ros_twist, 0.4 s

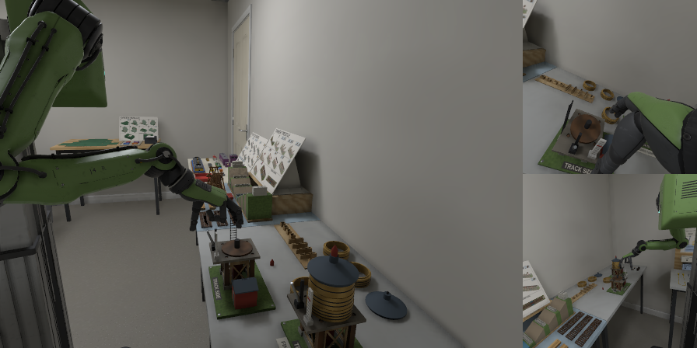R 344 -271 204, 15 10 -98, 92 -39 11, 96, tips 15 -12 123, 23 106 124, 6 106 126, -10 40 66. Base. Camera 113 -920 524, 47 84 -26, 88 -48 3

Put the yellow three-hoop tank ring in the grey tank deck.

twist: {linear: {x: 0.071, y: -0.114, z: 0.029}, angular: {x: -0.08, y: -0.07, z: -0.24}}
gripper: {position: 0.096}
thumb: {thumb_x: 0.000, thumb_y: 0.000, thumb_z: 0.000}
index: {index_x: 0.001, index_y: -0.002, index_z: 0.000}
middle: {middle_x: -0.001, middle_y: -0.001, middle_z: -0.002}
ring: {ring_x: 0.000, ring_y: 0.000, ring_z: 0.000}
cmd_vel: {linear: {x: 0.000, y: 0.000}, angular: {z: 0.000}}
